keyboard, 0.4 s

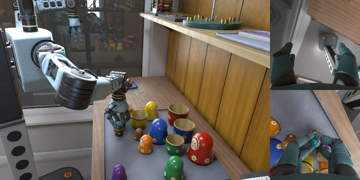R -62 527 773, 0 100 0, -88 0 47, 0, tips 20 -7 130, 19 8 130, -19 7 130, -19 -8 130. L -390 252 1353, 0 100 0, 58 0 -81, 112, tips 19 66 131, 19 -66 131, -19 -66 131, -19 66 131. Base. Camera 588, 1 41 91, 100 -2 0

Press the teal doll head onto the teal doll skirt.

R> z10 thumb 1 -10 2 index 0 14 3 middle 0 13 2 ring 1 -15 3
